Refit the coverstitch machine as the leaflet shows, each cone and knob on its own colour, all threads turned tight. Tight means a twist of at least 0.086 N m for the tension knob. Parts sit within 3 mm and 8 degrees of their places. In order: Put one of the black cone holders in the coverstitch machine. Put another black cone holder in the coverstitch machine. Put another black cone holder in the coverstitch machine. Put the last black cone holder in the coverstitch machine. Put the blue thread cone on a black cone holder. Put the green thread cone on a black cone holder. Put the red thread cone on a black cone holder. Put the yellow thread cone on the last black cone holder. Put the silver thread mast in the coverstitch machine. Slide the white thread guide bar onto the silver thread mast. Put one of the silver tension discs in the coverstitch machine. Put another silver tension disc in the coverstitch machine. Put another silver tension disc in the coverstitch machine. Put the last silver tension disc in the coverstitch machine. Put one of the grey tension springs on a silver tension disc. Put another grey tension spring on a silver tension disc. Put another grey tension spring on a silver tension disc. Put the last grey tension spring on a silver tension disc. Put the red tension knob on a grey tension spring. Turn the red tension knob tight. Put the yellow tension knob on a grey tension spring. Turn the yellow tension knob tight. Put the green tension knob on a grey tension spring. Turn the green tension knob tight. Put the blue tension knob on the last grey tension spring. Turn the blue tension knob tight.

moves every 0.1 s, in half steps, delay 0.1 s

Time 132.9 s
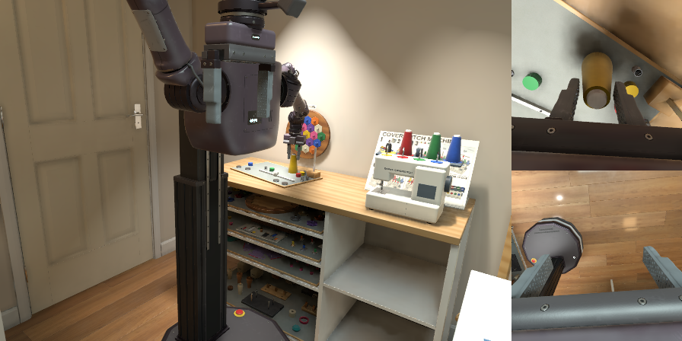C515 R491513385500600500441500419110e435446435 L550600707500600500592500460041e528493640

hold
L498498498500500500497
hold
L498498500500500498497
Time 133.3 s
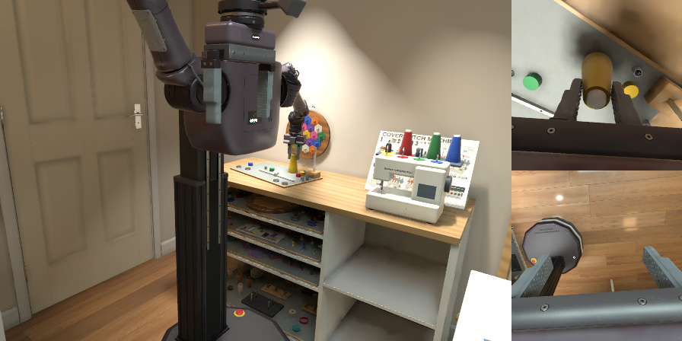C515 R491513385500600500441500419110e435446435 L550600707499600500592501460035e528493640

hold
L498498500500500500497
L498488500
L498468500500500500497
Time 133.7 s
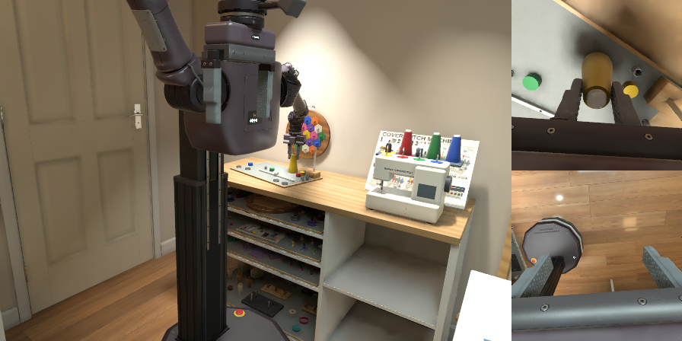C515 R491513385500600500441500419110e435446435 L550600707500600500592500460034e528493640

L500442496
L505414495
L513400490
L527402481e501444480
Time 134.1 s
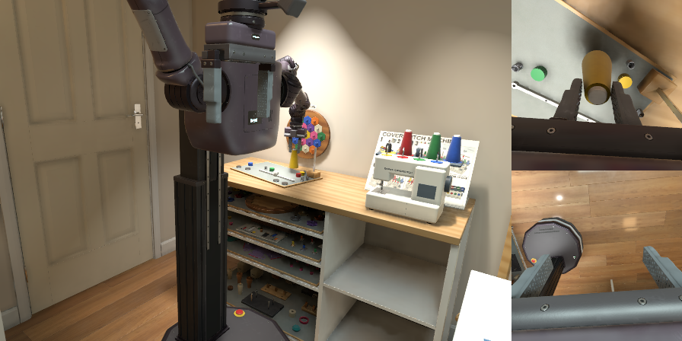C515 R491513385500600500441500419110e435446435 L552585706500600501592501460032e526481637

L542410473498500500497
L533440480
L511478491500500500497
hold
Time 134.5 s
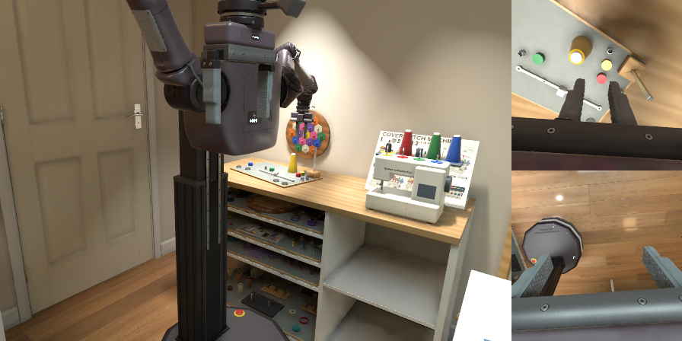C515 R491513385500600500441500419110e435446435 L559569702500600500592501460025e527473633

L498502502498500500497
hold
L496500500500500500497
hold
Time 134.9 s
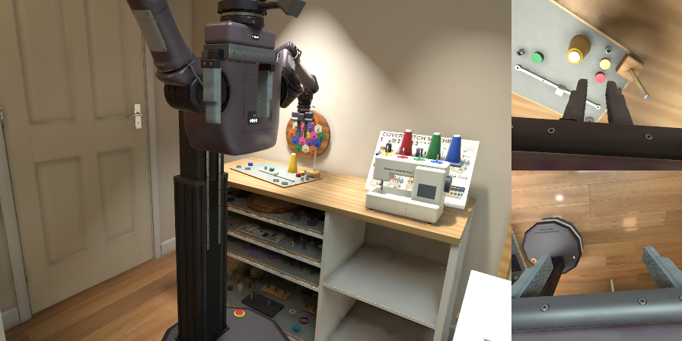C515 R491513385500600500441500419110e435446435 L559570702499600500591500460019e528473634

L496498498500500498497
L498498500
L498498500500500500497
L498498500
